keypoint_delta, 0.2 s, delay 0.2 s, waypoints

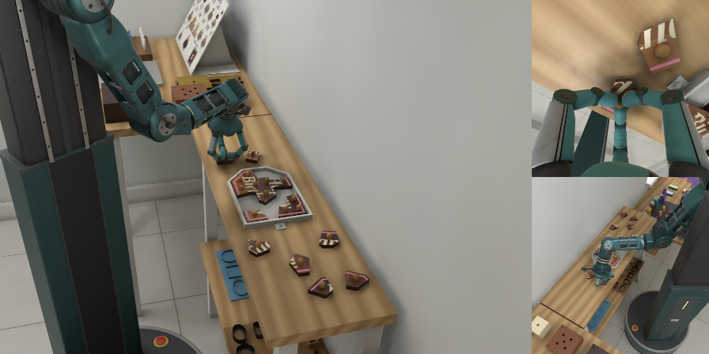R -94 841 1400, 0 100 0, 36 0 -93, 8, tips 0 -14 135, 10 6 135, -11 6 136. Base. Camera 856, 1 54 84, 100 -3 0

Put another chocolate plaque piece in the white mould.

R519460430505500492499500508t500503498i494496496m507496495 B500500500
